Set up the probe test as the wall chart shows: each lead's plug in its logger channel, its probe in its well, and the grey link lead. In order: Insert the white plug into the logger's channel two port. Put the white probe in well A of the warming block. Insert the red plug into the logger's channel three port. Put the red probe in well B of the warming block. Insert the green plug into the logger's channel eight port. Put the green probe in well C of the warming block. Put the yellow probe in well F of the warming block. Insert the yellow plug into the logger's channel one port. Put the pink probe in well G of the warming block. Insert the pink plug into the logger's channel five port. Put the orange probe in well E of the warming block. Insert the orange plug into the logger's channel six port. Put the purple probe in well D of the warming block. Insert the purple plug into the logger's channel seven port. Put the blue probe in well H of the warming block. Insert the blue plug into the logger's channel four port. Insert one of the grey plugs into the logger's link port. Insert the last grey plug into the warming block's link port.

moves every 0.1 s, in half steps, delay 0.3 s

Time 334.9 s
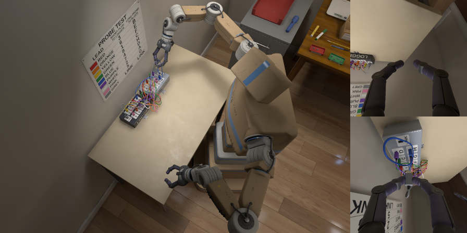C564 R473804484467579448577491437011t500486646i500514646e550750526 L489807318433573513481500402020t500518646i500482647e558740261

R503554504t500522489i500467481
R504540502t500518491i500471485
R502526500t500518492i500473487
R502516500t500512495i500482492
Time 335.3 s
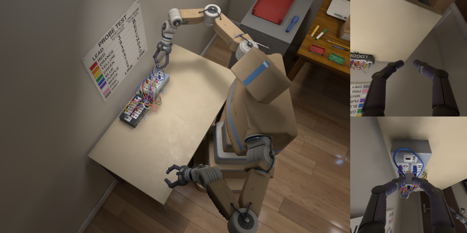C564 R473817489471580447586498449011t500486646i500514646e549754526 L489807318433573513481500402020t500518646i500482647e558740261

R502506498
hold
hold
hold
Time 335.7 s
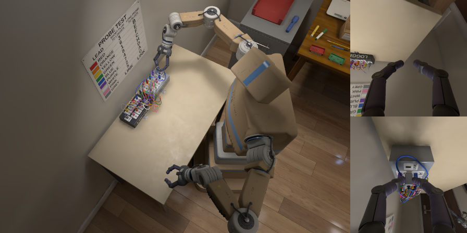C564 R473822489470580447586498448012t500486646i500515647e549757526 L489807318433573513481500402020t500518646i500482647e558740261

hold
R502502500494500503500
R500506502489498505500
R500506502t500513494i500480491
R502504500498500502500t500512495i500482492
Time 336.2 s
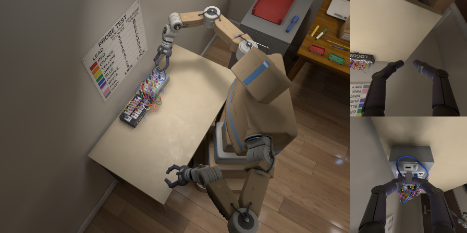C564 R473822489470579447586498448012t500486646i500515647e549757526 L489807318433573513481500402020t500518646i500482647e558740261

R502504500
R504506501
R502510498
R502512498
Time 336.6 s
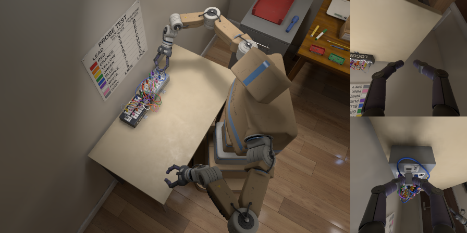C564 R473824489469576444586497449012t500486646i500515647e550759527 L489807318433573513481500402020t500518646i500482647e558740261

hold
Rt500514494i500478490
Rt500517492i500474488
Rt500519491i500471486
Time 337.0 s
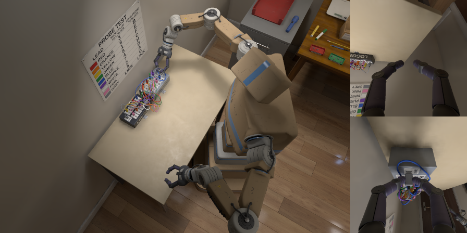C564 R473826489468576444586498449012t500486646i500515646e550760527 L489807318433573513481500402020t500518646i500482647e558740261

Rt500523488i500466481
R502506500t500525487i500464479
R502510500
R504514499
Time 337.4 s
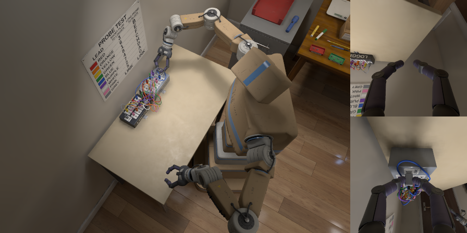C564 R473826489468576444586498449012t500486645i500515646e550760527 L489807318433573513481500402020t500518646i500482647e558740261

R504514499
R504516501500500498500
R504518501
R504518499
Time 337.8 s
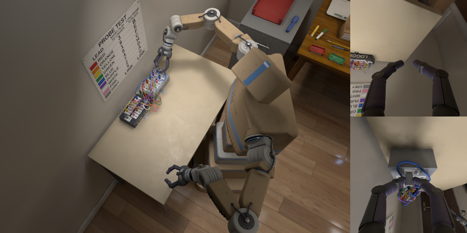C564 R473827489468576443586498449011t500487645i500515646e550761527 L489807318433573513481501402020t500518646i500482647e558740261

hold
hold
R504504501t500521489i500467482
R504498501500500500500t500510495i500481491
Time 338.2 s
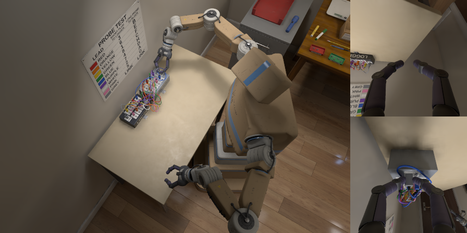C564 R473828489468576443586498449011t500487645i500515646e550761526 L489807318433573513481501402020t500518646i500482647e558740261

R502498500t500497500i500499499
R504496502t500492501i500506500
R508484513t500491501i500507500
R517468526t500492501
R528446546i500502501
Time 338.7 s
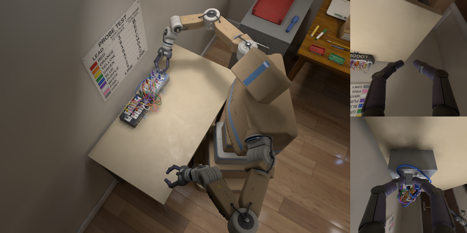C564 R473828489468576443586498449013t500486645i500516646e550761527 L488807318433573513481500402020t500518646i500482647e558740261

R541428560t500500501
R550418553495504495500t500502500i500499500
R556420531491508491500
R553440497491516489500
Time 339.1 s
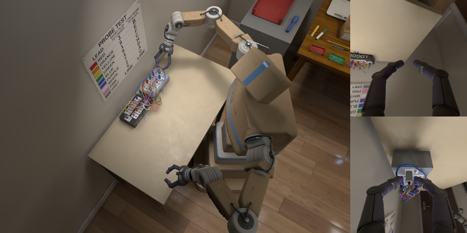C564 R476822495468576443586498449029t500476646i500522646e554758529 L488807318433573513481500402020t500518646i500482647e558740261

R546462470491522491500
R538478456493526493500
R534482454496528498500
R530486453499530504500
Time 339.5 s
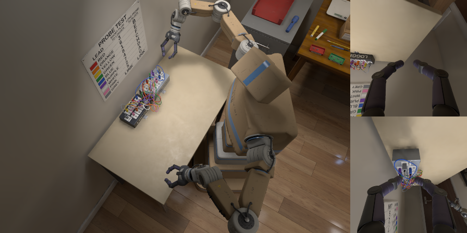C564 R486807502467575442582492443026t500478646i500521647e564753534 L489807318433573513481500402020t500518646i500482647e558740261

R531488449501530508500
R531490445501530510500
R529492443502530514500
R527494447502524516500
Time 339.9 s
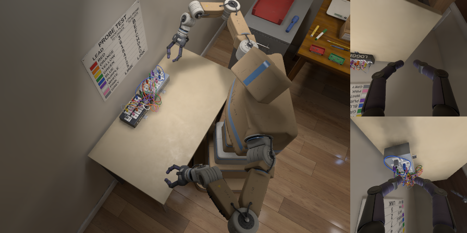C564 R493803493457574449568489427026t500478646i500521646e577755538 L489807318433573513481500402020t500518646i500482647e558740261

R524494455502518516500
R518496466501510510500
R513498477499504506500
R508498487
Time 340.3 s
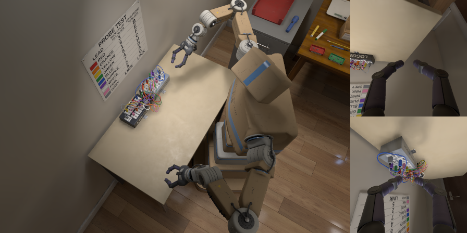C564 R498802482440570461552497415026t500478646i500521646e585756539 L489807318433573513481500402020t500518646i500482647e558740261

R504498497
hold
hold
hold
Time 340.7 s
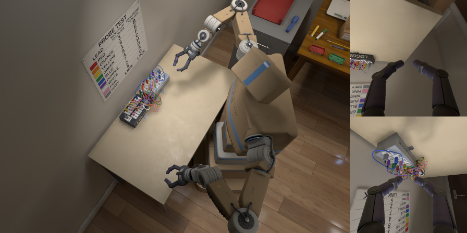C564 R500802477434567465548500412026t500478646i500521646e586756539 L489807318433573513481500402020t500518646i500482647e558740261

hold
hold
hold
hold
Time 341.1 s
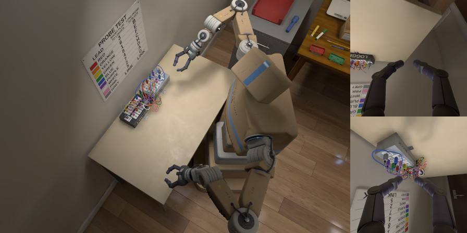C564 R500802477435567464548500412026t500478646i500521646e586756539 L489807318433573513481500402020t500518646i500482647e558740261

hold
hold
hold
hold
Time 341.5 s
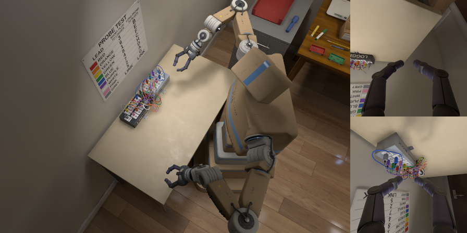C564 R500802477435567464548500412026t500478646i500521646e586756539 L489807318433573513481500402020t500518646i500482647e558740261

done
